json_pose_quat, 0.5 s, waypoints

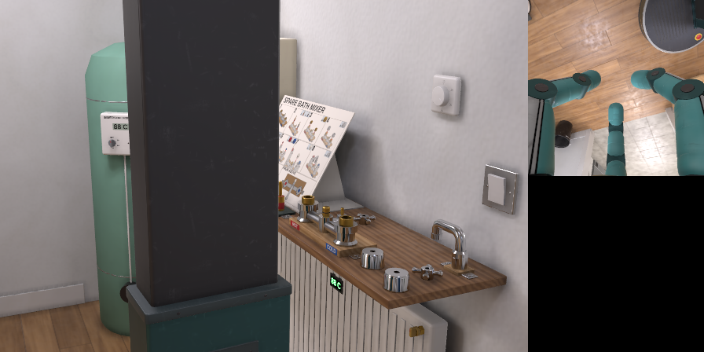R 416 -158 1095, 0 0 -100, -59 81 0, 38, tips 0 -27 152, 24 14 152, -24 14 152. Base. Camera -973 333 1458, 87 -43 -24, -45 -89 0
{"arm": {"position": [0.416, -0.158, 1.095], "rotation": [0.001, 0.310, -0.951, -0.001], "gripper": 0.038, "thumb": [0.000, -0.027, 0.152], "index": [0.024, 0.014, 0.152], "middle": [-0.024, 0.014, 0.152]}, "base": [0.000, 0.000, 0.000]}

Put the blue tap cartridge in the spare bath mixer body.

{"arm": {"position": [0.414, -0.159, 1.096], "rotation": [0.000, 0.310, -0.951, -0.001], "gripper": 0.039}, "base": [0.043, -0.002, -0.083]}
